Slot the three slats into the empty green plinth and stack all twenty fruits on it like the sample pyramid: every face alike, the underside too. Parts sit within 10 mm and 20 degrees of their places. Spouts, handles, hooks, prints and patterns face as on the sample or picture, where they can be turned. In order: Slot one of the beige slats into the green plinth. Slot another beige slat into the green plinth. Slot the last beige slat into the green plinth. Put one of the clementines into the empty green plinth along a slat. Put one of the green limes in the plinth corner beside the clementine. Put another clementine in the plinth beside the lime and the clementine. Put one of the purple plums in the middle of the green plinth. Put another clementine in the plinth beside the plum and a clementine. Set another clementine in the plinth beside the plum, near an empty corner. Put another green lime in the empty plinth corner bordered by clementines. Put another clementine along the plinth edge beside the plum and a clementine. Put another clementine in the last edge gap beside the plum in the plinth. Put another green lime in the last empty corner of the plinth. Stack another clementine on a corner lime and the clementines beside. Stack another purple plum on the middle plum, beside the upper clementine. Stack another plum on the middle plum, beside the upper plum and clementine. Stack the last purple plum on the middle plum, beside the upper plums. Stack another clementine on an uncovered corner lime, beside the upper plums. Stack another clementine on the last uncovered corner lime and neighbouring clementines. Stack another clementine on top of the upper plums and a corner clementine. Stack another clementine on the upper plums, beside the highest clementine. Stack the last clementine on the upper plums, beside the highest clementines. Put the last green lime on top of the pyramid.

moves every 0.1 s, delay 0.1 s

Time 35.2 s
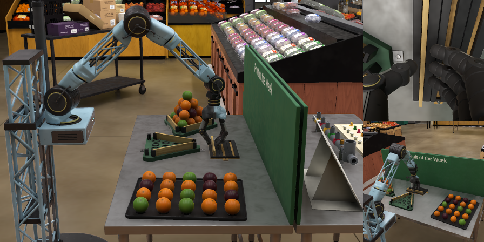C516 R535696838499600500600501501017t500478676i530518679m500519678r470519678e450551815

R500505500t500505500i500494500m500494500r500495500
Rt500505500i500493499m500494500r500495500
R500501500t500505500i500493499m500494500r500495500
Rt500499500i500499500m500499500r500495500
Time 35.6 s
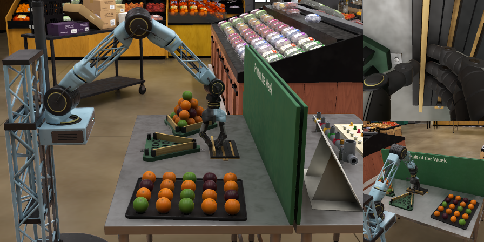C516 R535698838500600500600500501005t500483676i530512679m500512679r470513678e451553815

Rt500500499r500494499
Rt500505498i500496498m500496498r500498499
R500500500t500511496i500494497m500494497r500497498
R500496500t500516494i500491497m500491497r500495498
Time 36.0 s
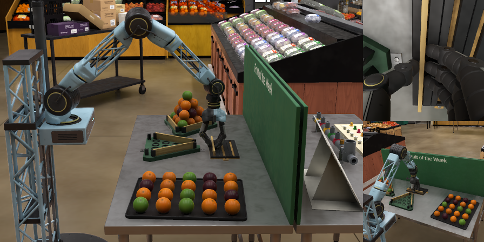C516 R535698838500600500600500501005t500483676i530511679m500511678r470511678e451553815

R500489500t500516493r500494497
R500478500i500491497m500491497r500493497
R498469500t500515494
R490464500i500491496
